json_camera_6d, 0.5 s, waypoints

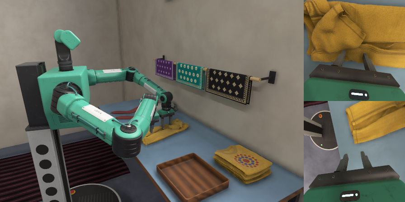R -28 176 1148, -9 85 52, 89 -17 42, 41. L 106 173 1456, 3 95 31, -86 18 -48, 55. Base. Camera 637, -3 -95 -31
{"right": {"position": [-0.028, 0.176, 1.148], "rotation": [-0.446, -0.503, 0.740, 0.890, -0.166, 0.424], "gripper": 0.041}, "left": {"position": [0.106, 0.173, 1.456], "rotation": [0.512, 0.251, -0.822, -0.859, 0.182, -0.479], "gripper": 0.055}, "base": [0.000, 0.000, 0.000]}

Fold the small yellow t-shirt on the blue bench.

{"right": {"position": [-0.029, 0.178, 1.155], "rotation": [-0.446, -0.502, 0.741, 0.890, -0.166, 0.424], "gripper": 0.041}, "left": {"position": [0.106, 0.157, 1.456], "rotation": [0.513, 0.257, -0.819, -0.858, 0.180, -0.481], "gripper": 0.056}, "base": [0.000, 0.000, 0.000]}
